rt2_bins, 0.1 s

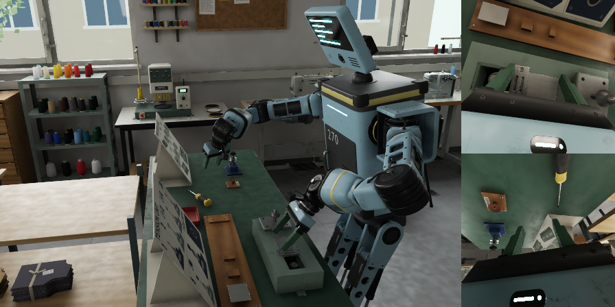R 536 -286 997, 21 -44 -87, 91 42 1, 56. L 386 257 940, 63 -1 -77, -1 -100 0, 90. Base. Camera 711 1286 1619, -15 -93 -34, -99 17 -2

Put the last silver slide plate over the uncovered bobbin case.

0 128 128 128 128 128 128 125 141 139 127 128 126 128 47 128 128 128
